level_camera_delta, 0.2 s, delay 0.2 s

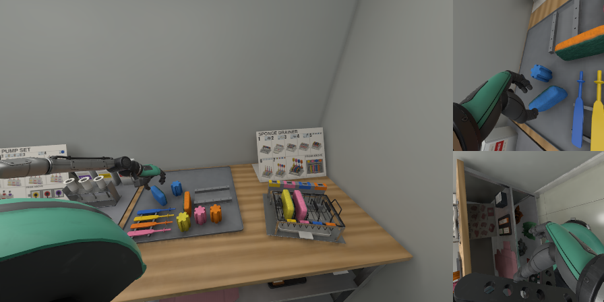R 217 717 -163, -41 9 91, 68 69 24, 96, tips 15 -12 123, 21 106 124, 4 106 125, -13 107 122, -28 104 102. L -360 504 557, -19 97 17, -66 0 -75, 46, tips 14 -16 124, 24 -77 125, 6 -77 125, -10 -40 66, -21 -39 59. Base. Head 32 28. Camera 1418, -1 50 87, 100 2 0

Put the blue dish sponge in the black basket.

R500500500t500500500i500500500m500500500r500500500l500500500 L500511499500500500499t500500500i500501500m500500500r500500500l501500500 B500500500 E499500
